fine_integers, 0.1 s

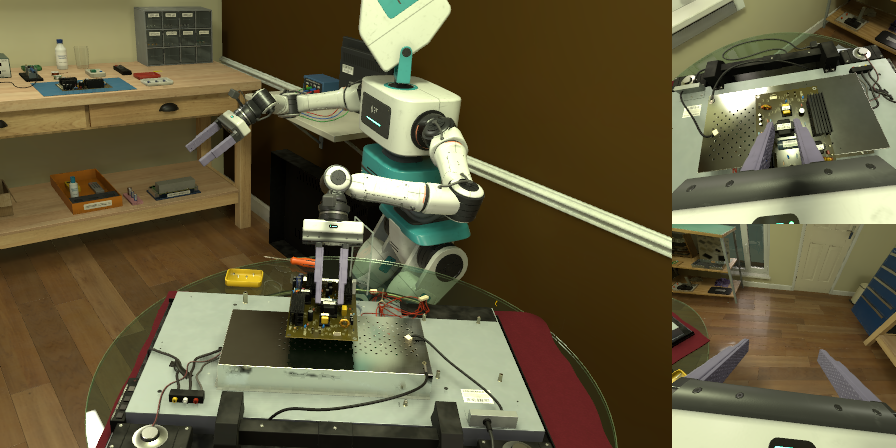R 649 -157 267, 81 11 -57, 13 -99 0, 128. L 497 608 191, 21 56 -80, 94 -35 0, 36. Base. Camera 923 1664 888, -34 -84 -42, -94 35 6
64871,-15706,26655,-27237,-1825,-14232,12800,49664,60827,19106,-22049,-15317,-7241,3561,0,0,0

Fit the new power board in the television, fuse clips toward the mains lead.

64830,-15756,26664,-27240,-1812,-14239,12800,44610,59669,19776,-22054,-15414,-7129,2557,3,-5,-2
